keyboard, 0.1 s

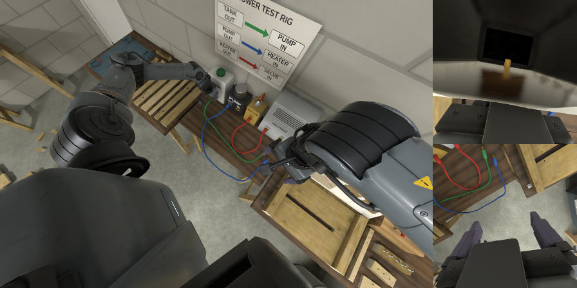R 191 449 79, 0 100 0, 52 0 -85, 94. L -20 803 598, 23 93 28, 77 0 -63, 35. Base. Camera 870, 0 95 31, 100 0 0

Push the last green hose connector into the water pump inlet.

L> a4 r11 s5 e1
